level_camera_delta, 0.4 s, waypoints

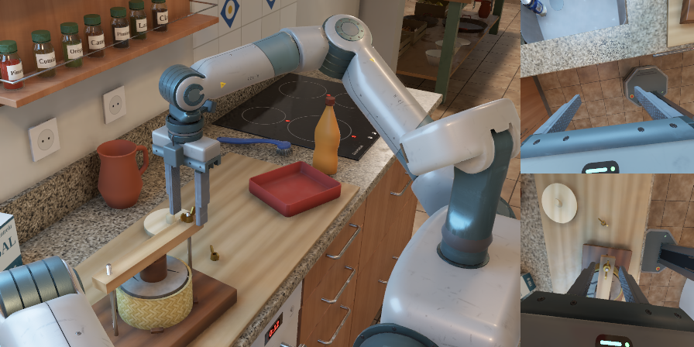R -124 662 1054, 0 100 0, 82 0 -57, 56. L -186 627 433, 0 100 0, 50 0 87, 128. Base. Camera 1779, 1 48 88, 100 -2 0

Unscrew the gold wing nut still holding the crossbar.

R500503500500500500500 L500500500500500500500 B500501500
